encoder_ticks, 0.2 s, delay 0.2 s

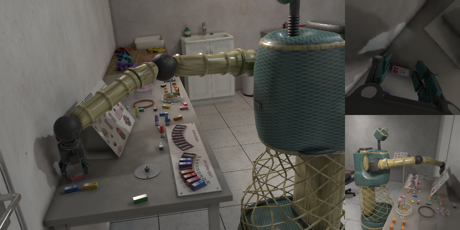R joints 101 -8 51 38 108 86 116, 990 60 837, 11 -39 -91, -96 -27 0, 61. Torso joints 518. Base. Camera 790 1151 1449, -17 -91 -38, -97 22 -9
3200,1952,2633,2485,3271,3024,3365,61,518,0,0,2048

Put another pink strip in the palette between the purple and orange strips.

3197,1951,2632,2483,3271,3023,3368,61,518,0,0,2048
